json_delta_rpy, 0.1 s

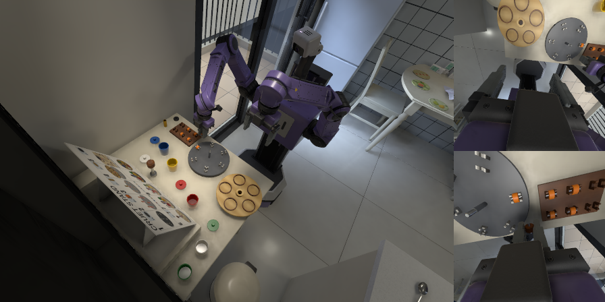R 481 -198 83, 0 -1 -100, 5 -100 1, 19. L 482 82 323, 0 0 -100, 0 -100 0, 94. Base. Camera 1000 298 885, -52 -33 -79, -67 73 14

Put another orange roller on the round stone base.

{"right": {"position": {"x": -4.1, "y": 12.0, "z": -3.4}, "rotation": {"roll": 0.2, "pitch": -0.1, "yaw": 6.7}, "grip": 0.00}}
